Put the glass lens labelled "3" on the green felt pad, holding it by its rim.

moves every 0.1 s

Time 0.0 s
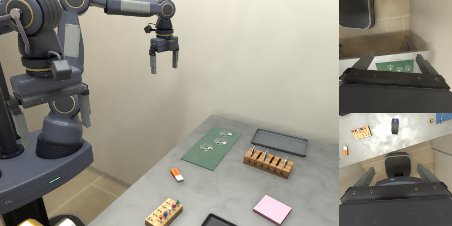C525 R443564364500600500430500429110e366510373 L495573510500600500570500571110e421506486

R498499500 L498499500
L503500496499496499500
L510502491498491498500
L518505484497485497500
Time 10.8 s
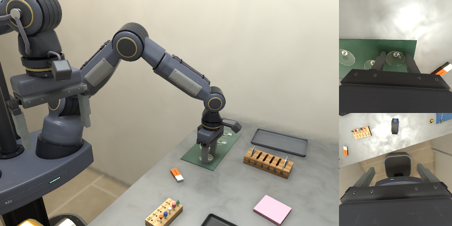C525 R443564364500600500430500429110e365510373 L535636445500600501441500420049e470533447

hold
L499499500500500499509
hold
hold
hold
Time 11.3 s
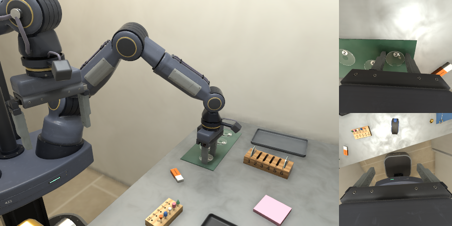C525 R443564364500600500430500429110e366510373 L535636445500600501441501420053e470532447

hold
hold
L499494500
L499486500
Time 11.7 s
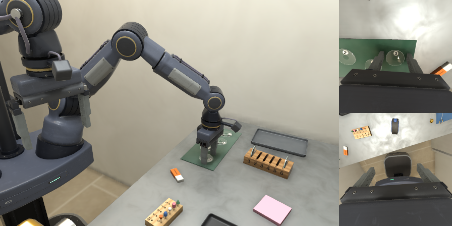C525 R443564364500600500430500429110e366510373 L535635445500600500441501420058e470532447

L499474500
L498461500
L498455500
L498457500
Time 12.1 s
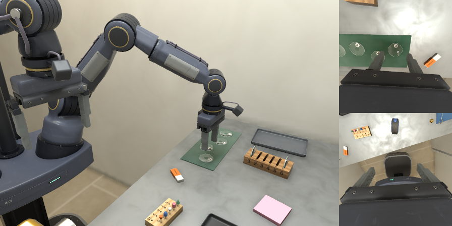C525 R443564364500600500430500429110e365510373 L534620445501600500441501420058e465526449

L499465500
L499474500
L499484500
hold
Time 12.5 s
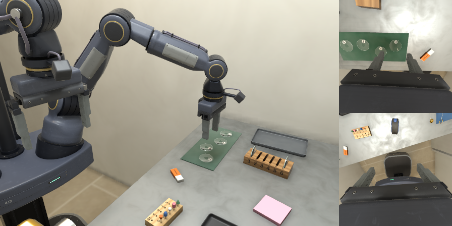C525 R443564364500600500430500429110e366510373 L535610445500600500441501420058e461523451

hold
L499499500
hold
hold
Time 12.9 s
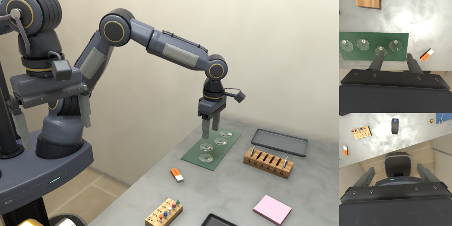C525 R443564364500600500430500429110e366510373 L535610445500600501441501420058e461523451

hold
hold
hold
hold
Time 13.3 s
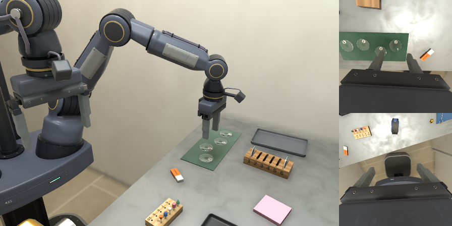C525 R443564364500600500430500429110e366510373 L535610445500600501441501420058e461523451

done
